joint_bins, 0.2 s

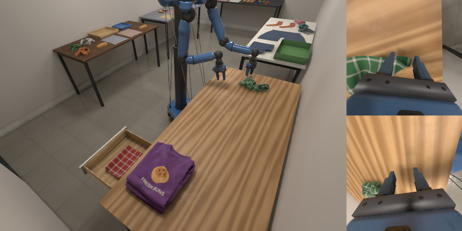R joints -17 -13 120 -4 -93 -73, 395 -135 912, 26 0 -97, -97 0 -26, 48. L joints -1 23 65 0 -88 -29, 572 206 841, 0 0 -100, 50 86 0, 50. Torso joints 767. Base. Camera 813 -1556 1798, -41 60 -68, 84 54 -4

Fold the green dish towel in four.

128 128 128 128 128 128 130 128 129 120 128 135 128 135 128 128 128 128
